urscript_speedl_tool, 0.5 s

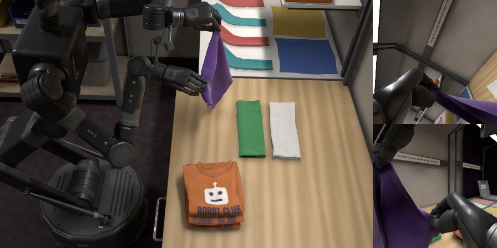R 54 965 1081, 81 57 15, 49 -53 -69, 0, tips 12 37 124, 21 51 126, 2 53 127, -13 47 122, -28 49 109. L 97 821 1189, 58 69 43, -80 59 13, 0, tips 16 -41 124, 22 -51 126, 3 -46 125, -13 -47 122, -28 -49 109. Base. Camera 2009, 0 74 68, 100 0 0

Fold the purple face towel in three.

speedl(in_tool([0.005, -0.040, 0.030, -0.23, 0.11, 0.52]), a=5) # right
rq_move(255) # right
set_thumb([0.000, 0.000, 0.000]) # right
set_index([0.000, 0.000, 0.000]) # right
set_middle([0.000, 0.000, 0.000]) # right
set_ring([0.000, 0.000, 0.000]) # right
set_little([0.000, 0.000, 0.000]) # right
speedl(in_tool([0.051, -0.022, -0.016, 0.05, -0.34, -0.05]), a=5) # left
rq_move(254) # left
set_thumb([0.000, 0.000, 0.000]) # left
set_index([0.000, 0.000, 0.000]) # left
set_middle([0.000, 0.000, 0.000]) # left
set_ring([0.000, 0.000, 0.000]) # left
set_little([0.000, 0.000, 0.000]) # left
set_base([0.000, 0.000, 0.000])
